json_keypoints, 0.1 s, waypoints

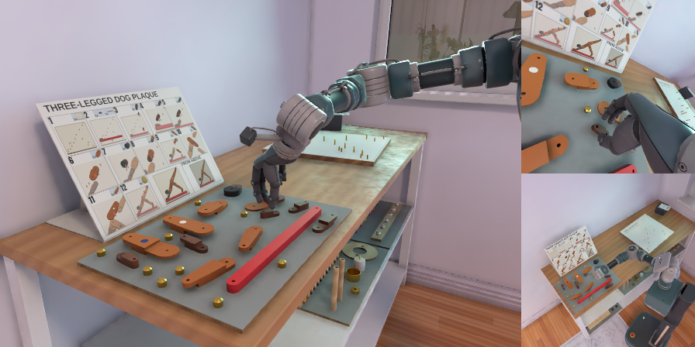R 591 9 50, 0 0 -100, 67 -74 0, 24, tips 15 27 124, 24 67 125, 6 66 125, -10 40 66, -21 39 60. Base. Camera 398 788 368, 25 -92 -31, -97 -26 0
{"arm": {"points": [591.3, 9.3, 169.9, 575.8, 25.3, 49.9, 605.6, -7.5, 49.9], "thumb": [15.3, 27.2, 124.3], "index": [23.8, 66.5, 125.2], "middle": [6.5, 66.4, 125.0], "ring": [-9.6, 40.3, 65.9], "little": [-20.9, 38.8, 59.8]}, "base": [0.0, 0.0, 0.000]}

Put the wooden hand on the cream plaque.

{"arm": {"points": [590.9, 8.9, 145.6, 575.8, 24.5, 25.6, 604.9, -7.6, 25.6], "thumb": [15.2, 27.4, 124.3], "index": [23.8, 66.1, 125.7], "middle": [6.5, 66.2, 125.4], "ring": [-9.7, 40.4, 65.8], "little": [-20.7, 38.8, 59.9]}, "base": [0.0, -0.2, 0.000]}
